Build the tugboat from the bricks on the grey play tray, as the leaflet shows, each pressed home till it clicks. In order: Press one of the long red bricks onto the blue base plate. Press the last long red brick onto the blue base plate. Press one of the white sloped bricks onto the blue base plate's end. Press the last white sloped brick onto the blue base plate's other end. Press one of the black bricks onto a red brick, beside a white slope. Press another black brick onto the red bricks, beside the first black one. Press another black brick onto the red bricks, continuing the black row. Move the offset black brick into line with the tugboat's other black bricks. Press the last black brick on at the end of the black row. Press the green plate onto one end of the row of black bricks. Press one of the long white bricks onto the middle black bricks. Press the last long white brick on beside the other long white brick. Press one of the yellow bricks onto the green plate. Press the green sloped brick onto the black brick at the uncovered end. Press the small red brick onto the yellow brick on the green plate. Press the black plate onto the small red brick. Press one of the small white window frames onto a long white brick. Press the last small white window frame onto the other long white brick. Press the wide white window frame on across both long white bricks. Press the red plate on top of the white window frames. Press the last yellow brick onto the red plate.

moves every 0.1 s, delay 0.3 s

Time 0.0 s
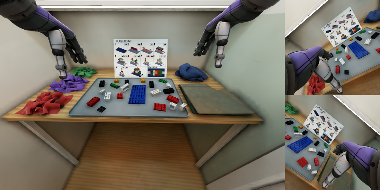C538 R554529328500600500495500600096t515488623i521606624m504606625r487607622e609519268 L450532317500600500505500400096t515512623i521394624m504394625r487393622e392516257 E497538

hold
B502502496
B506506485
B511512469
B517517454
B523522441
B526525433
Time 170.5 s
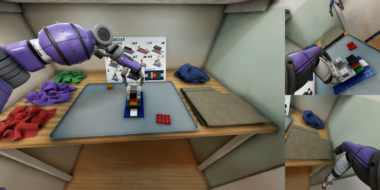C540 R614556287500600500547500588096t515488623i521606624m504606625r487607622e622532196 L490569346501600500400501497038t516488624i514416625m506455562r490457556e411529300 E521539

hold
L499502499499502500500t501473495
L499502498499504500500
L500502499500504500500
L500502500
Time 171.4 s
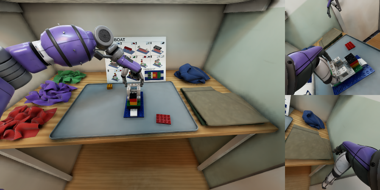C540 R614556287500600500547500588096t515488623i521606624m504606625r487607622e622532197 L490570345501600500400501501038t516488624i514416625m506455562r490457556e412530300 E521539

L499512500
hold
hold
L499505500t500486499i502514499
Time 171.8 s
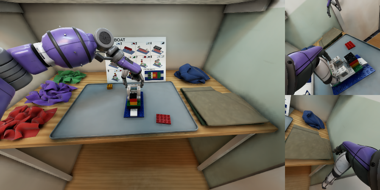C540 R614556287500600500547500588096t515488623i521606624m504606625r487607622e622532197 L490572346501600500400501501038t515489624i513416625m506455562r490457556e412531300 E521539

L499500500t499500500i500500501
L500500500t500501500i500499500
L500499500t500502500i500499500
L500492500t500502500i500499500
L501484499500499500500t500503500i500498500
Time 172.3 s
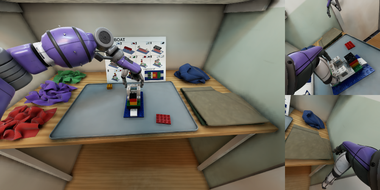C540 R614557287500600500547500588096t515488623i521606624m504606625r487607622e622532196 L490571345501600499400501501040t515489624i513414626m506455562r490457556e411531300 E521539

L506480495500493500500t500507500i501495500m500501504r500502504
Re500501500 L511480490500486500500t500505500i502496500m500501506r500501505e495487495
L516486485500481500500i502499500m500500506r500501505e494486494
L518492483500479500500i501501500m500500506r500501506
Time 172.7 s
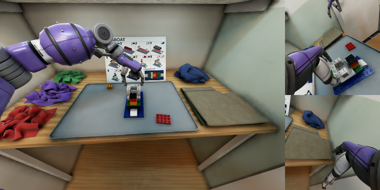C540 R614556287500600500547500588096t515488623i521606624m504606625r487607622e622532196 L490567345501600499400501500044t515492624i513412625m506455562r490457556e412530300 E521539

L517499485500480500500m500500506
L514503488500483500500r500501504
L510508491500488499500
L506510494500493499500m500500501
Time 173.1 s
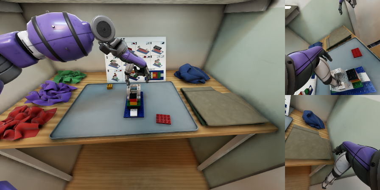C540 R614557287500600500547500588096t515488623i521606624m504606625r487607622e622533197 L497562339500600500404500473048t515496624i515410625m506456570r490459563e410525298 E521539

L502507498500497500500
hold
hold
L500500500
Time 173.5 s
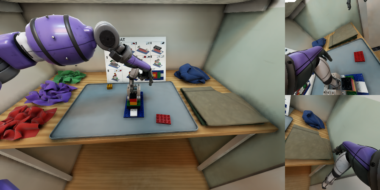C540 R614557287500600500547500588096t515488623i521606624m504606625r487607622e622533197 L500565336501600500409501459048t515496624i515410625m506456574r490460566e410525298 E521539

hold
Lt500502500i500498500
Lt500506500i500493500
Lt500512500i500488499
Lt500513499i500487498
Lt500509498
Lt500504499
hold
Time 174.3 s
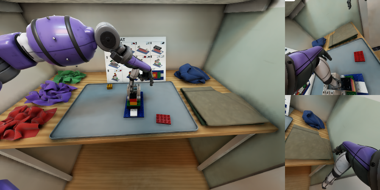C540 R614557287500600500547500588096t515488623i521606624m504606625r487607622e622533197 L501566336501600500409501459059t515503625i515403625m506456574r490460566e410525298 E521539

hold
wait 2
L503496497500496500500t500498501i500509502
L506494494500492500500t500492501i500514502
L512498489500485500500t500488501i500516497
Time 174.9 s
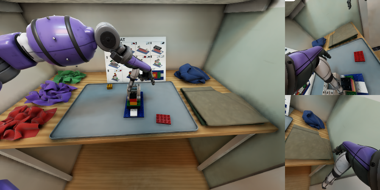C540 R614557287500600500547500588096t515488623i521606624m504606625r487607622e622533197 L501566336501600500409501459072t515512623i515394624m506456574r490460566e410525298 E521539

L517506485500479500500t500487501i500512493e512489505
L522513481500475501500i500508490
L524518478500472501500i500504493
L525522477500471500500t500499497i500503493
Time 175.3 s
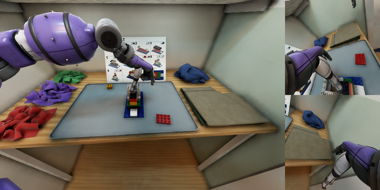C540 R614557287500600500547500588096t515488623i521606624m504606625r487607622e622533197 L503564333501600500414500448059t515506624i515409625m506456574r490460566e411523298 E521539

L524522479500471499500t500495493
L524524479500471500500t500494491e550496517
L522525480500472500500e554497514
L520523482500476500500t499496492
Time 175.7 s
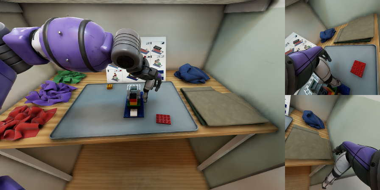C540 R614557287500600500547500588096t515488623i521606624m504606625r487607622e622533197 L511570326499600500436500423045t515497625i515417615m506456574r490460566e422519304 E521539

L516522485500480500500t500497499i501502500
L511518490500486500500t500495501i501506499m500500498r500500498
L507515493500491500500t500499497i499500500m500500501r500500501
L504508497i499498500m500500501r500500501
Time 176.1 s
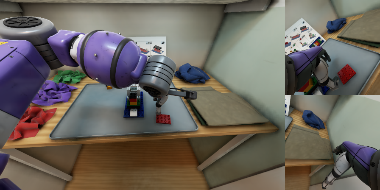C540 R614556287500600500547500588096t515488623i521606624m504606625r487607622e622533197 L521580318500600500471500404038t515490616i515419611m506456574r490460566e442519310 E521539

L501503499500499500500m500500501r500500501
Li500499500
L500500500
L500501500
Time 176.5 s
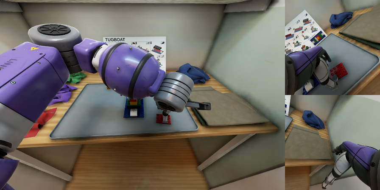C540 R614556287500600500547500588096t515488623i521606624m504606625r487607622e622532197 L525587314500600500489500401033t515486612i515420611m506456574r490460566e452522311 E521539

L500504500
L500509500
L500516500
L500521500
L500520500e504508501
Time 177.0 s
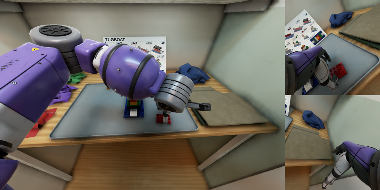C540 R614556287500600500547500588096t515488623i521606624m504606625r487607622e622532197 L525588314500600500489500401034t515487610i515419611m506456574r490460566e452522311 E521539

L500515500e502506501
L500507500e502503500
L500503500
hold
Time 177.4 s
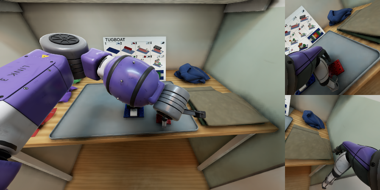C540 R614557287500600500547500588096t515488623i521606624m504606625r487607622e622533197 L525595314500600500489500401034t515487610i515419611m506456574r490460566e453527312 E521539

hold
Lt501497497i501503497
Lt501495497i501505497
hold
Lt501496498i501504499
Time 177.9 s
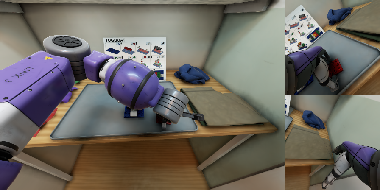C540 R614557287500600500547500588096t515488623i521606624m504606625r487607622e622533197 L525597314500600500489500401034t515487610i515419611m506456574r490460566e454528312 E521539

Lt500499499i500501499
Lt500496499i500505498m500500499r500500499
L500499500m500500497r500500498
L499491501r500500497
L498482502t501496499i501505499m500500497
L491469507500499499500t501495499m500500498r500499498
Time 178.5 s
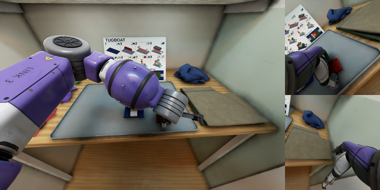C540 R614557287500600500547500588096t515488623i521606624m504606625r487607622e622533197 L525598314500600500489500401027t516482606i516425607m506456574r490460566e454528312 E521539

L483461513500498498500t500494499i501506499m500500498r500499498
L475457521500497498500e462479492
L468458526499496498500t500493498i501508498m500500498r500500498e457479488
L463460530499496497500
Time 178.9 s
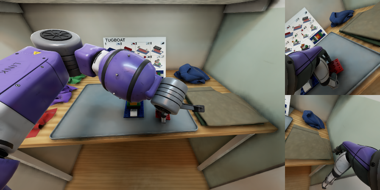C540 R614557287500600500547500588096t515488623i521606624m504606625r487607622e622533197 L523588316501600500490500401026t517482607i517425607m506456570r490459563e450524312 E521539

L461464532500496497500t500491498i501509498m500500498r500500498
L459470534500495497500
L459476533500495497500t500490497i501511496m500500498r500499499
L465489529500496497500e469506486
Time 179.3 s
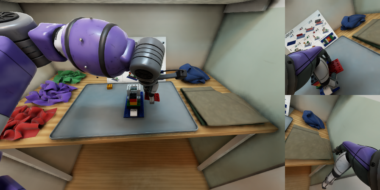C540 R614557287500600500547500588096t515488623i521606624m504606625r487607622e622533197 L509571327505600500495500400026t517481607i516425608m506456568r490459560e433516307 E521539

L471502524500496498500t500489497i502512496r500499499e477507489
L483511514
L492514506t500487496i502513495m500499499r500500499
L498510502
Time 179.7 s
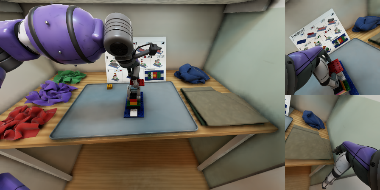C540 R614557287500600500547500588096t515488623i521606624m504606625r487607622e622533197 L494563340510600500501500400026t517481607i516425608m506456566r490458559e416518300 E521539

Lt500486496i502515495m500499498r500500498
hold
Lt501485495i503516494m500500498
L500500499501500499500
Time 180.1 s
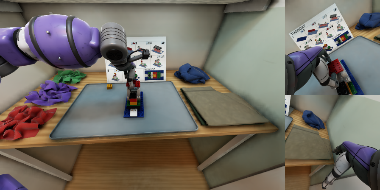C540 R614556287500600500547500588096t515488623i521606624m504606625r487607622e622532197 L490567342510600500503500400026t516481607i516425608m506455565r490458558e412520299 E521539

L500501498501501494500
L499502498501502490500
L499504499501502492500
L499506499
L500506500
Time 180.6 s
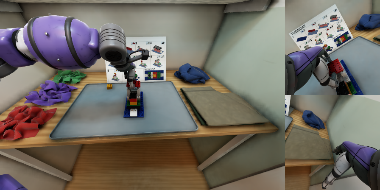C540 R614556287500600500547500588096t515488623i521606624m504606625r487607622e622532197 L491567342513599501502500400026t517481607i517425608m506455563r490458556e411521298 E521539

L500506500
L500506500
L500505500
L500506500499500500500
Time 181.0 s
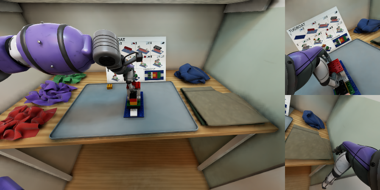C540 R614556287500600500547500588096t515488623i521606624m504606625r487607622e622532197 L491569342520598501500501400026t517481607i517425608m506455563r490458556e407524296 E521539

L500507500
hold
L500507500
hold
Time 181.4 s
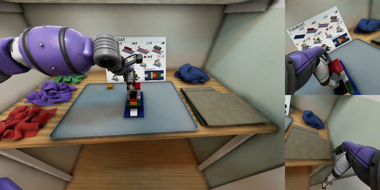C540 R614556287500600500547500588096t515488623i521606624m504606625r487607622e622533197 L491570342520598502500502400026t517481607i517424608m506455563r490458556e407525296 E521539

hold
L500503500t500493498i501508498
L500500500t500500501i500501500
Lt499501500i500499500
L501498500t500502500i500498500
L501491501500500501500t499503501i500497500
L501484504501499503500t499504503i499496503m500500501r500500501e505490502
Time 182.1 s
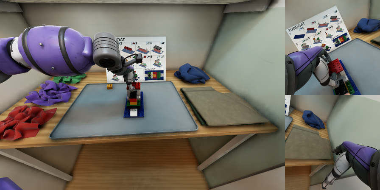C540 R614556287500600500547500588096t515488623i521606624m504606625r487607622e622532197 L491570342520598501500501400027t517481607i517425608m506455563r490458556e407525296 E521539

L501486514502499508500t499504503i499496504m500501505r500501505e514487507
L501493522503498514500t499503502i499498503m500502507e523486512
L501499521503498514500i499499501m500501507r500501506
L501502515503498510500m500500506r500501505
